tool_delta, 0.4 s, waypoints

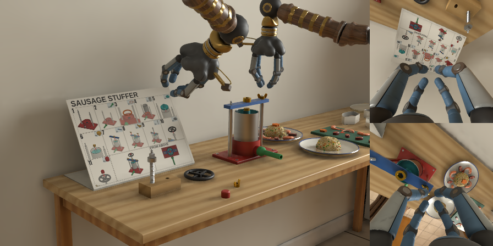R 310 323 1991, -2 100 4, 88 -1 47, 28, tips 0 -24 179, 23 0 179, 0 24 179, -23 0 179. L -32 268 1591, -58 64 51, 8 67 -74, 32, tips 0 25 179, 26 0 179, 0 -26 179, -26 0 179. Base. Camera 591, 0 24 97, 100 0 0

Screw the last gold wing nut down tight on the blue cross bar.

R530615513495553501499t500500500i500500500m500500500r500500500 L584566515472517504501t500500500i500500500m500500500r499500500 B500500500
